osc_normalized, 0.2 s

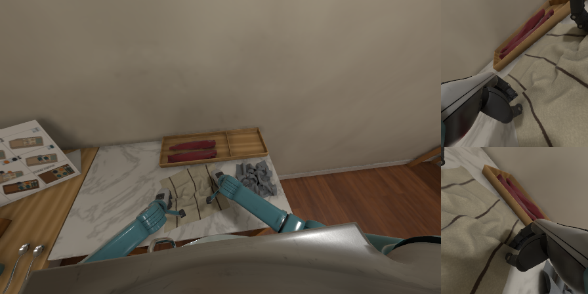R 394 -32 854, 1 0 -100, 97 23 2, 12, tips 16 36 122, 21 61 124, 4 65 124. L 332 194 853, 1 0 -100, -98 -19 -1, 4, tips 16 -41 120, 20 -58 123, 4 -62 123. Base. Camera 96 -10 1542, 60 -8 -79, -13 -99 0

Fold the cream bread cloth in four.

[0.000, 0.000, 0.000, 0.000, 0.000, 0.000, 0.66, -0.001, -0.007, 0.004, 0.000, 0.007, 0.002, 0.000, 0.000, 0.000, 0.000, 0.000, 0.000, 0.000, 0.000, 0.000, 0.77, 0.000, 0.008, 0.009, 0.006, -0.008, 0.008, 0.000, 0.000, 0.000, 0.000, 0.000, 0.000]
